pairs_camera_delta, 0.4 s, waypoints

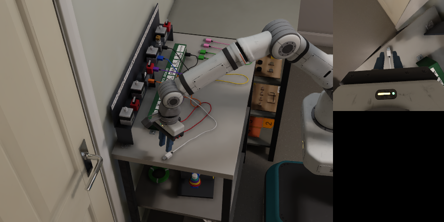R -3 117 1587, -7 76 65, -66 -52 54, 24. Base. Camera 1314, -6 -68 -73

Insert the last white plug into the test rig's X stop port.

position x=+13 y=+26 z=+42 rotation rx=+0.0 ry=-0.4 rz=-0.4
